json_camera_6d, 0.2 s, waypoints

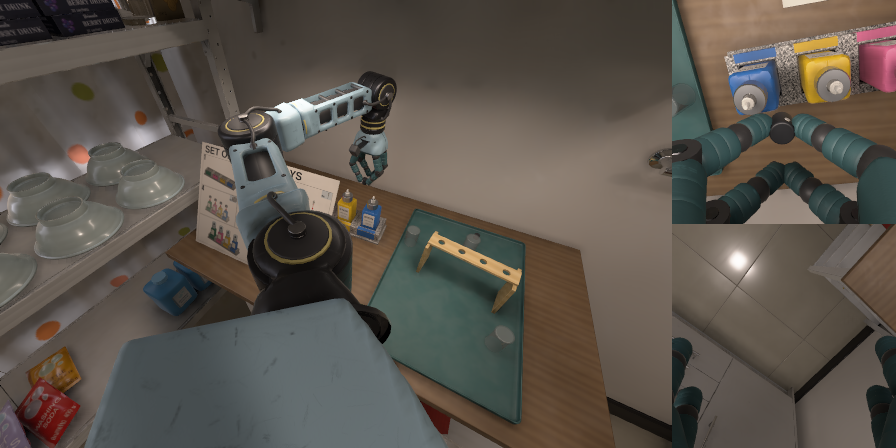R 514 289 58, 0 71 70, -22 -69 69, 112, tips 19 -66 131, 19 66 131, -19 66 131, -19 -66 131. L 89 -135 716, 0 71 70, -81 -41 42, 10, tips 18 12 131, 19 -14 130, -19 -5 131, -19 6 130. Base. Head 77 45. Camera 601, 0 -71 -70
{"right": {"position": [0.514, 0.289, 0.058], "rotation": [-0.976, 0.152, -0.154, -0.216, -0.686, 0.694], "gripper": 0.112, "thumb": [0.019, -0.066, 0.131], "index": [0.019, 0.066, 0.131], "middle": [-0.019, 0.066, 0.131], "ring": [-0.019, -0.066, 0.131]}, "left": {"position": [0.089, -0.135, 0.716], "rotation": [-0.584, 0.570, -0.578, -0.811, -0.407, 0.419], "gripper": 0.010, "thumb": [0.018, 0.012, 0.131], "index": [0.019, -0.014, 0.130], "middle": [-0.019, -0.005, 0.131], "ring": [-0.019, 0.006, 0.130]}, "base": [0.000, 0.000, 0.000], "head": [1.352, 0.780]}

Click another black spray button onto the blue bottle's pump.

{"right": {"position": [0.514, 0.289, 0.057], "rotation": [-0.976, 0.153, -0.153, -0.216, -0.687, 0.694], "gripper": 0.112, "thumb": [0.019, -0.066, 0.131], "index": [0.019, 0.066, 0.131], "middle": [-0.019, 0.066, 0.131], "ring": [-0.019, -0.066, 0.131]}, "left": {"position": [0.103, -0.123, 0.711], "rotation": [-0.252, 0.678, -0.691, -0.968, -0.166, 0.190], "gripper": 0.000, "thumb": [0.018, 0.002, 0.127], "index": [0.019, 0.000, 0.124], "middle": [-0.019, 0.011, 0.122], "ring": [-0.019, -0.009, 0.122]}, "base": [0.000, 0.000, 0.000], "head": [1.353, 0.780]}
